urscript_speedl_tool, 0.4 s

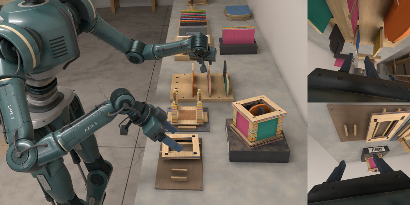R 26 628 838, 68 73 9, -13 0 99, 82. L 193 652 1437, 20 70 69, -95 -2 30, 36. Base. Camera 758, -3 51 86, 100 6 0

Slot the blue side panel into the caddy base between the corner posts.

speedl(in_tool([0.000, 0.000, 0.000, 0.00, 0.00, 0.00]), a=5) # right
rq_move(65) # right
speedl(in_tool([-0.031, -0.021, 0.073, -0.31, -0.01, -0.29]), a=5) # left
rq_move(171) # left
set_base([0.000, 0.000, 0.000])
